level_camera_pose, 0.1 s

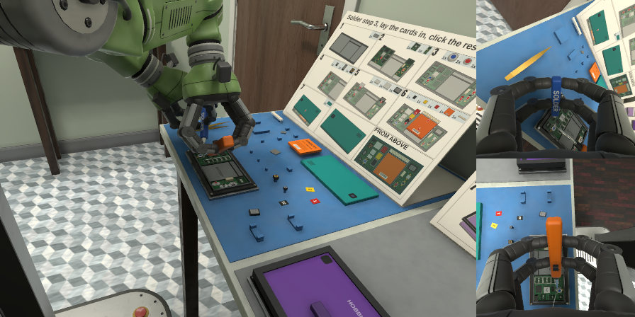R -14 278 460, 19 88 -44, -92 1 -38, 12, tips 18 -14 129, 18 13 129, -18 14 130, -18 -15 130. L -51 297 634, 66 70 28, 75 -59 -31, 9, tips 18 13 130, 18 -12 129, -18 -12 130, -18 13 131. Base. Camera 350, 3 53 85, 100 -6 0
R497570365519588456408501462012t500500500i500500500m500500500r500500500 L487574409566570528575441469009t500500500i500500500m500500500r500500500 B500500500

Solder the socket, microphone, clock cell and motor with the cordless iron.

R495568364519588456408501462000t500512492i500480488m500477483r500523486 L486573409566570528575441469000t499488493i501522484m500523481r501478486
